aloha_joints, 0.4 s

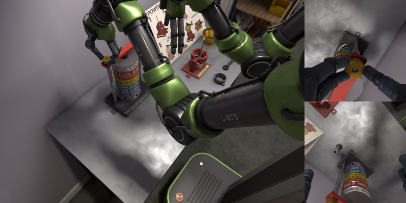R joints -31 15 123 -42 -116 -136, 472 -68 345, 0 0 -100, -76 64 0, 126, tips 0 -75 146, 12 74 147, -12 74 146. L joints -14 21 107 -22 -94 -153, 593 130 310, -1 0 -100, 93 36 -1, 18, tips 0 19 143, 12 -16 145, -12 -14 146. Torso joints 800. Base. Camera 169 432 785, 34 -45 -82, -78 -62 2
[-0.253, 0.361, 1.874, -0.382, -1.641, -2.663, 0.14, 0.000, 0.019, 0.143, 0.012, -0.016, 0.145, -0.012, -0.014, 0.146, -0.537, 0.262, 2.151, -0.740, -2.016, -2.371, 1.00, 0.000, -0.075, 0.146, 0.012, 0.074, 0.147, -0.012, 0.074, 0.146, 0.800, 0.000, 0.000, 0.000]

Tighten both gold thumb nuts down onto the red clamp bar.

[-0.203, 0.329, 1.920, -0.149, -1.559, -2.956, 0.01, 0.000, -0.007, 0.130, 0.012, 0.007, 0.136, -0.012, 0.006, 0.136, -0.540, 0.262, 2.151, -0.743, -2.017, -2.370, 1.00, 0.000, -0.075, 0.145, 0.012, 0.074, 0.147, -0.012, 0.074, 0.146, 0.800, 0.000, 0.000, 0.000]
